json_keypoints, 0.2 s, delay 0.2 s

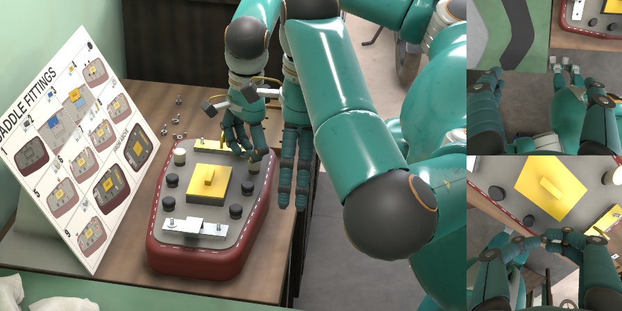R 416 -8 126, -1 -1 -100, 64 -77 0, 6, tips 0 -14 129, 12 9 131, -12 9 131. L 301 250 291, 0 0 -100, 0 -100 0, 126, tips 0 75 145, 12 -74 147, -12 -74 147. Base. Camera 239 1149 912, 14 -82 -56, -98 -18 1
{"right": {"points": [417.0, -7.1, 246.1, 407.8, 1.3, 126.1, 424.1, -18.2, 126.2], "thumb": [0.0, -13.8, 129.3], "index": [11.5, 9.0, 130.8], "middle": [-11.5, 8.7, 130.9]}, "left": {"points": [300.7, 249.7, 410.6, 300.8, 176.6, 290.6, 300.7, 322.7, 290.5], "thumb": [0.0, 75.1, 145.4], "index": [11.5, -74.1, 146.5], "middle": [-11.5, -74.1, 146.5]}, "base": [0.0, 0.0, 0.000]}

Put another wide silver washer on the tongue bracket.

{"right": {"points": [429.6, 102.6, 238.1, 424.4, 111.2, 118.1, 433.7, 93.5, 118.1], "thumb": [0.0, -11.2, 127.9], "index": [11.5, 6.5, 129.3], "middle": [-11.5, 6.2, 129.4]}, "left": {"points": [300.5, 250.0, 410.8, 300.7, 176.7, 291.0, 300.6, 322.8, 290.7]}, "base": [0.2, -0.2, 0.000]}
